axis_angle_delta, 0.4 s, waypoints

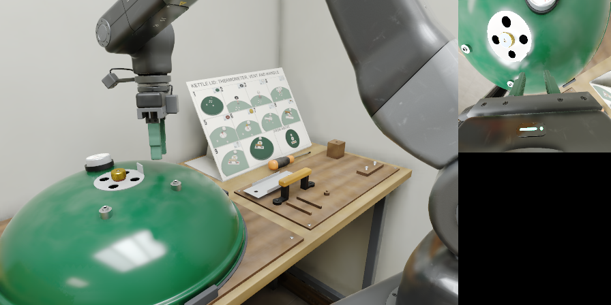R 563 215 169, -13 6 -99, 90 -42 -14, 38. Camera -78 359 410, 84 -40 -36, -44 -90 -2

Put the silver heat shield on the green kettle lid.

position: 1.6 -13.6 -2.4; rotation: 0.70 0.23 0.68 23.8; gripper: 4.4
